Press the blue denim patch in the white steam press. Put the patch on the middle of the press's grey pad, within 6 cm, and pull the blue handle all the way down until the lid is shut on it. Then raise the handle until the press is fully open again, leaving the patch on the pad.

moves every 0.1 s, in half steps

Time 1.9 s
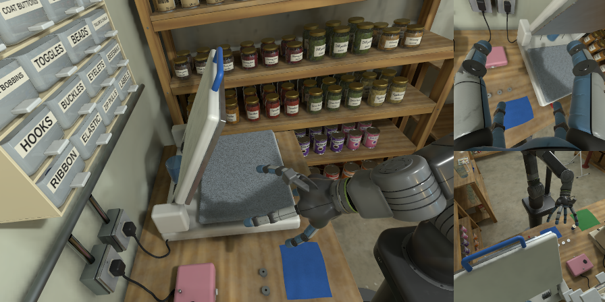C540 R512616336433561541569532565150t500414647i586500647m500586647r414500647e640559335

hold
R503508501498500497500t500506500i494500500m500494500r506500500
R508522502496498493500t500512500i489500500m500489500r511500500
R518548502490496485500i489500500m500489500r511500500
R530574502484492479500t500509499i490500499m500490499r510500499
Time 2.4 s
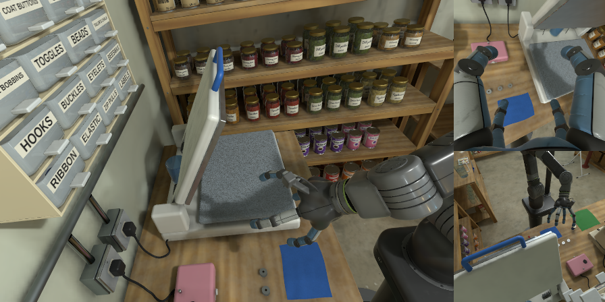C540 R514621336436566538570530565133t500426647i575500647m500575647r425500647e640559336

R537596502479490471500t500506500i489500500m500489500r511500500
R541608504476488468500t500506500i489500500m500489500r511500500
R543614503475488466500t500506500i488500500m500488500r512500500
R544616505476488463500t500506500i489500500m500489500r511500500
R544616505476488463500t500507500i489500500m500489500r511500500
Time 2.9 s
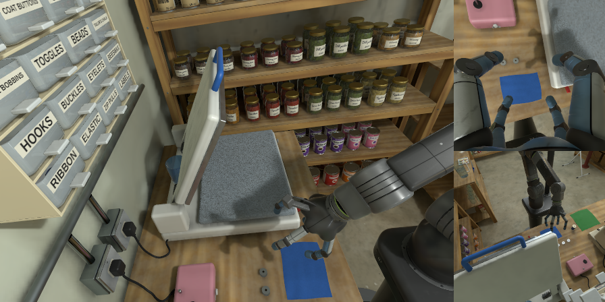C540 R523646336452586520571524566107t500435647i558500647m500558647r442500647e638559340

R544616505474488464500t500508500i488500500m500488500r512500500e450492523
R541608504476490468500t500509500i488500500m500488500r512500500e448494530
R535596503480490473500t500509500i488500500m500488500r512500500e445496529
R528574503486492478500t500509500i494500500m500494500r506500500e451496520
R518552502490496485500t500510500i495500500m500495500r505500500e464498511
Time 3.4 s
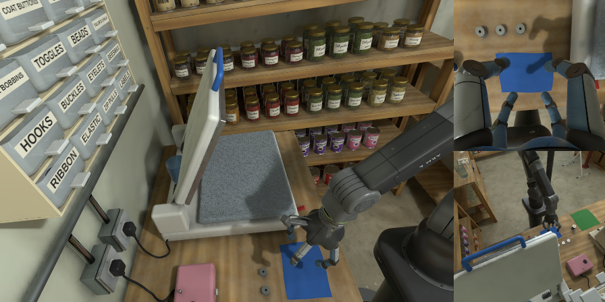C540 R532667337471596503571519568080t500448647i544500647m500544647r456500647e626557345

R511530502493498490500t500512500i496500500m500496500r504500500
Rt500501499i497500499m500497499r503500499
Rt500507499i486500497m500486497r514500497
Rt500503500i498500500m500498500r502500500
hold
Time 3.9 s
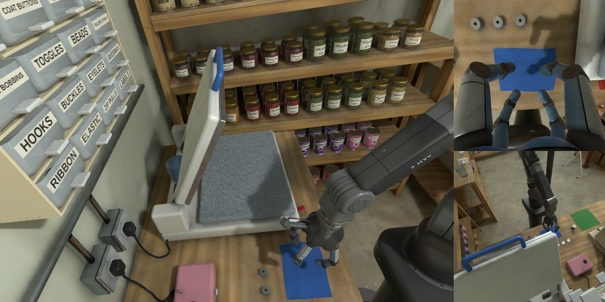C540 R533670337474597501571518568061t500458646i536500646m500536646r464500646e623557345

Ri505500501m500505501r495500501
R499506498499500496500t500502500
R498516497499500491500e470498494
R497524495498500487500t500501500e456498495
R497524495498500487500e455500501
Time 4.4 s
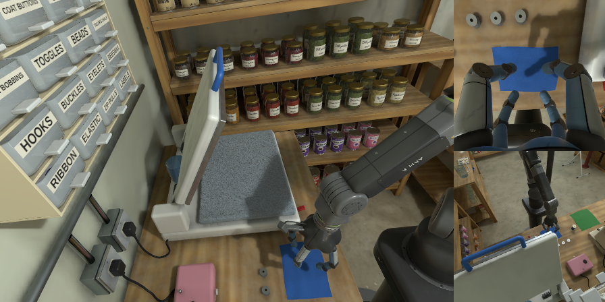C540 R532673336479598501572515568064t500460646i540500646m500540646r460500646e619557345

R497520495500500488500e458500501
R498520497500500488500e462502504
R496520498500500488500e462502504
R496520498500500488500e460504505
R495520496500500488500e462504504
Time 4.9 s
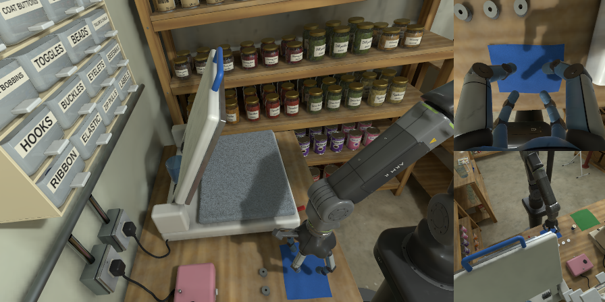C540 R532677335488599500573509568064t500460646i540500646m500540646r460500646e610557345

R495520496500500488500e458508516
R497526495500500486500
R497530495500500486500
R498534497501500487500
R497534499501500490500e456524550
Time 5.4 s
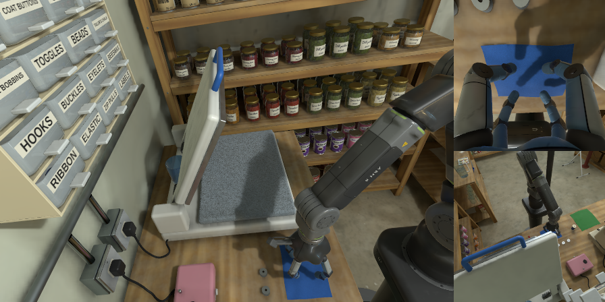C540 R531683335498600500573501568064t500460646i540500646m500540646r460500646e600560352

R500532500e466522544
R500528500e474520536
R499518498
R499510498
hold
hold
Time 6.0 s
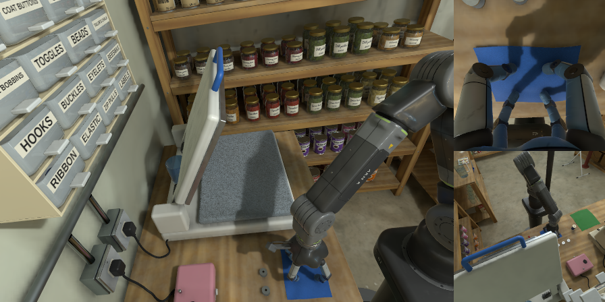C540 R531687334500600500573500568064t500461646i540501646m500540646r460501646e595563359

Rt500501501i499499501
Rt500504501i496499501m500496501r504499501
Rt500504500
Rt500505500i495499500m500496500
R503508501t500506500i495499500m500495500r505500500
Ri495500500m500495500r505500500
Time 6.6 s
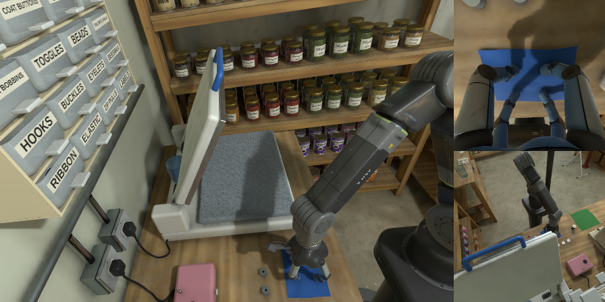C540 R531687334500600500573500568054t500467647i535500647m500536647r464500646e595563359

Rt500505500i495500500m500495500
Rt500505500i495500500m500495500r505500500
Rt500505500i495500500m500495500r505500500
Rt500505500i495500500
Rt500505500i495500500m500496500r504500500
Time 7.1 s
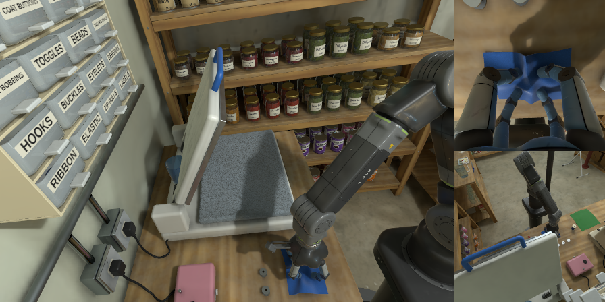C540 R531687334500600500573500568041t500473647i529500646m500531646r470500646e595563359

Rt500505500i495500500m500496500r504500500
Rt500505500i496500500m500496500r504500500
Rt500505500i496500500m501496500r504500500
Rt500505500i496500500m501496500r504500500
Rt500505500i496500500m501496500r504500500
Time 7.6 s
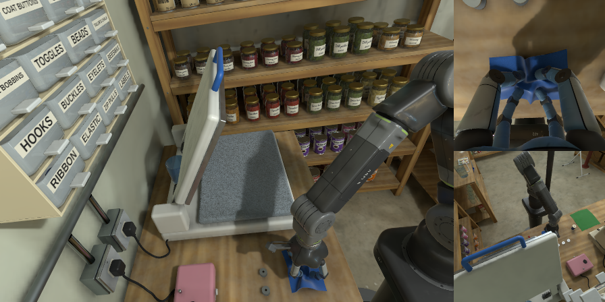C540 R531687334500600500573500568030t500480646i524500646m500527646r474501646e595563359

Rt500505500i496500500m500496500r504500500
Rt500505500i496500500m500496500r504499500
Rt500499500i496500500m500496500r504499500
Ri495500500m501496500r504499500
Ri495500500m501495500r504500500
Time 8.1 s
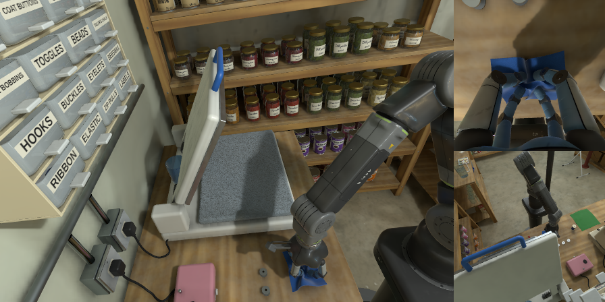C540 R531687335500600500573500568025t500482646i520500646m499523646r479500646e595563359

Ri495500500r504500500
Ri501500500m501495500r504500500
Rm501495500r504500500
Rm501500500r504500500
Rr505500500
Rt500502499i498501499m500497499r502500499
Rt500510495i485500493m500484493r515500492
Rt500518490i473500485m500472485r526500484
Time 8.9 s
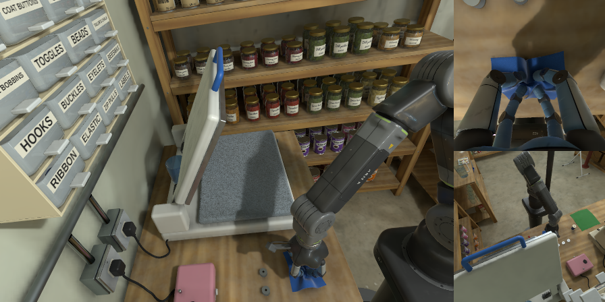C540 R531687334500600500573500568020t500482646i518500645m501518646r484500646e595563359

Rt500521487i469500480m499469479r530500479
Rt500518489i473500482m499475483r527499481
Ri474500483r527499482
hold
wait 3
R501488502501500504500e517496501
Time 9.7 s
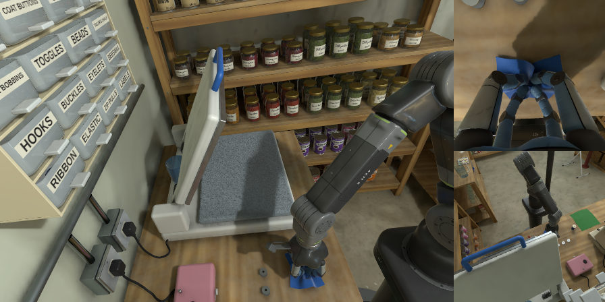C540 R531687334500600500573500568008t500486644i514500643m500511643r487500643e595563359

R499472506501500509500e538490499
R489448519501504516500e560482489
R476432537500506519500
R462422556502510521500e568492508
R453420567503512519500e557510546
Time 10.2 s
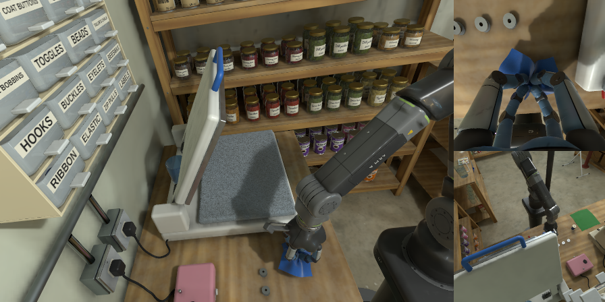C540 R527675341487599501576509565008t500486644i513500643m500511643r488499643e606561358

R451426568502512518500e544526571
R455436563501512516500e533526565
R467454548500508512500
R478468531502506506500
R489484517
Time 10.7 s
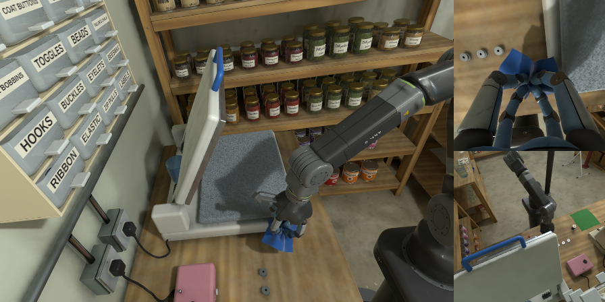C540 R518663352478598503579516560008t500486644i513500643m501511642r488499643e613565369

R496492508501502502500
hold
R500500500
hold
R500500500
R494496513501498504500
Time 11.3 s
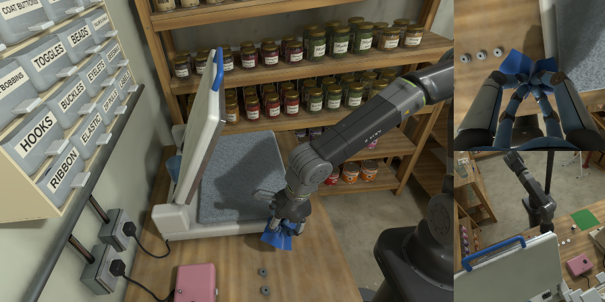C540 R518663353478597504579516559008t500486644i513500643m501511642r488499643e614565369

R486490530500494512500
R475480560502490521500
R464472588503486529500t500518489
R458466611502484532500
R455466621502484532500
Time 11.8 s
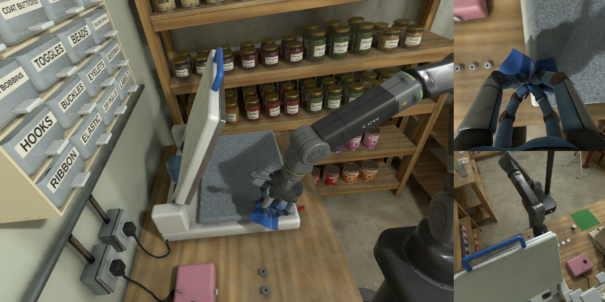C540 R511657369461592502569529566008t500486644i513500643m500510642r488499643e621569376

R456472627501486528500
R461478631503488522500
R466486635503490515500e507558562
R471492634
R475498636500496500500
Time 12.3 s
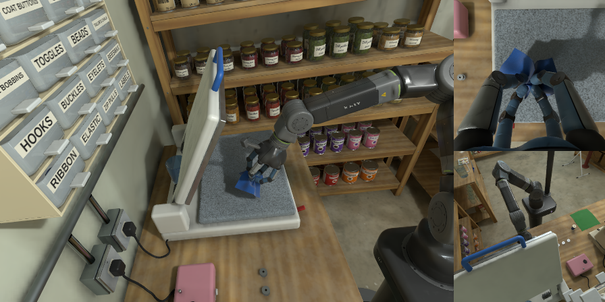C540 R502653398449586499560536572008t500486644i513500643m500510642r488499643e625582391

R478502634499498496500
R478508631501500494500
R476512621501500494500e454546535
R474524599502500496500
R470536570
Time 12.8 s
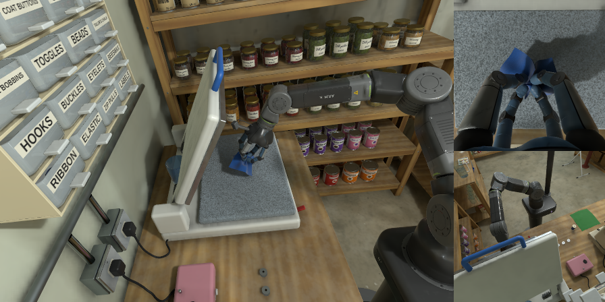C540 R497656424452588498560534572008t500486644i513500643m500510642r488499643e616594401

R469550540502500499500
R467558519
R471552507
R477540501t500517490i477500485m500479486r524501484
R488524500t500515492i479500488m500482489r522501487
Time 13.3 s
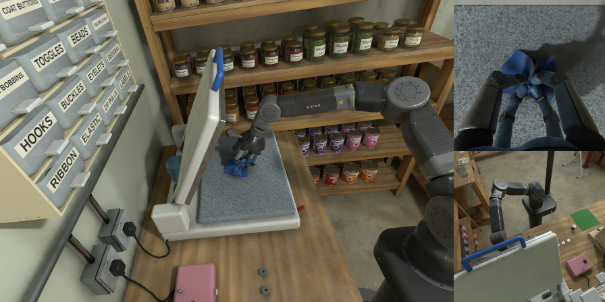C540 R491666428453588499560533572008t500486644i513500643m500510642r488499643e609601404

R494510499t500514492i481500489m500483490r520501488
Rt500510494i486500492m500488493r515501492
R500500500t500501499i497500499m499500500r503501499
Rt500494502i506500503m499509504r493501503
Rt500493502i508500503m499511504r491501503
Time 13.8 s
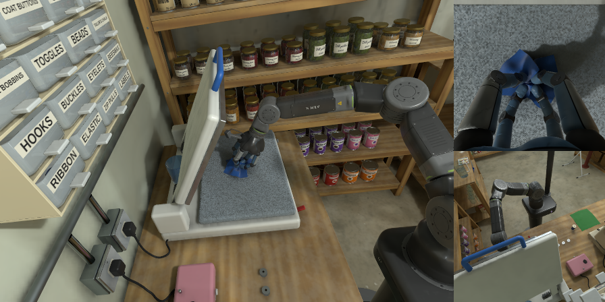C540 R491667428453588499560533572016t500483646i515500645m500515645r486500645e608602405

Rt500494502i509499503m499511504r490501503
Ri505500501m500506501r492501502
R500500500t500495500i506500500m500509501r489501501
Rm500509501r488501501
Rm500509501r488501501
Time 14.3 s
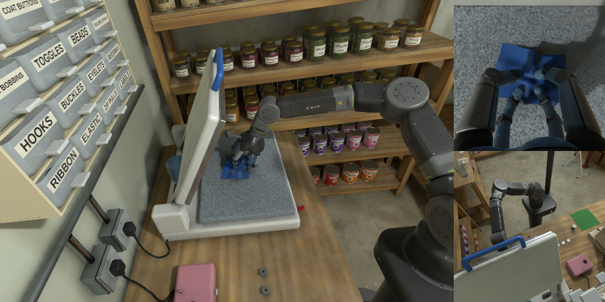C540 R491666428453588499560533572033t500475647i525500646m500524646r475500645e608602405

R500502500m500508501r490501502
hold
Rt500497500i503500500m499508501r490501502
Rt500495500i505500500m499510501r488501502
R500502500t500497500i503500500m499508501r490501502
R502500499t500493500i507500500m499513501r485502502
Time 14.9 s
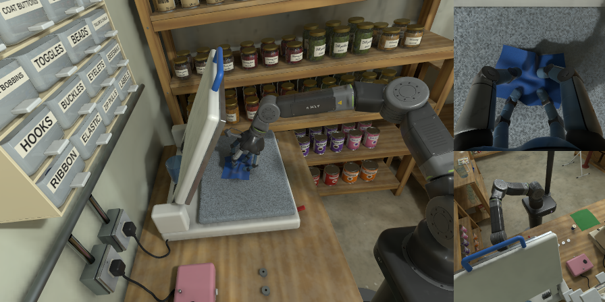C540 R491666428453588499560533572045t500471647i529500646m501531646r469499646e608602404

Rt500497500i503500500m499510501r488502502
R502500499t500492500i508500500m499514500r483502501
R500500500t500492500i509500500m498515500r481502501
Rm498515500r482502501
Rr485502501
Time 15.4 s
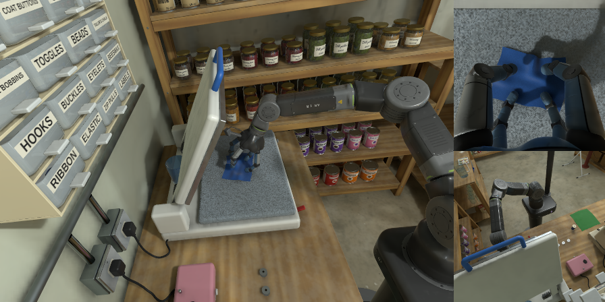C540 R491665428453588499560533572068t500461647i539500647m499544646r457500646e608601404

hold
Rm500506501r490501501
Rm501504501r491501501
Rm501503502r492501502
R502506499m501502502r493501502
R504494499m501501502r494501502
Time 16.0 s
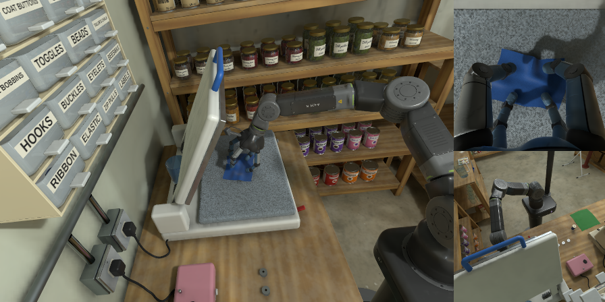C540 R491664428453588499561533572070t500459647i541500647m499546646r455500647e608601404

R511478498499500503500t500502500i498500500m501502501r496500501e516486495
R522444497500500507500t500505500i495500500m501494500r506500500e534474490
R534412497499500513500m500487499r513499499e554466484
R544390495499500517500t500505500i495500500r513499499
R551384490499500517500t500503499i496500499m500496499r504500499
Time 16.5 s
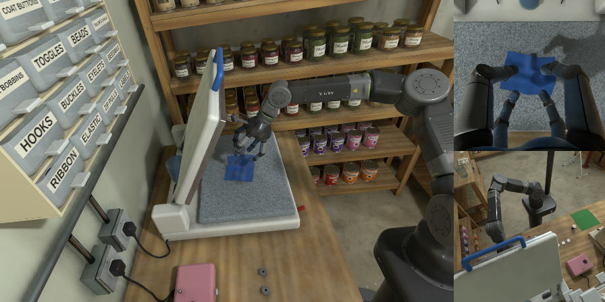C540 R497649427446584499558538572055t500465647i536500646m500536647r463500647e616596402

R553380489500500519500t500510497i486500496m500490496r511500496
R553380489499500520500t500501500i499500500m500499500r501500500
R550378489499498520500t500504499i494500498m500492498r508500498e567480475
R543378489498498518500t500496502i506500502m500502502r499500502
R532374491499500517500t500497501r499500501
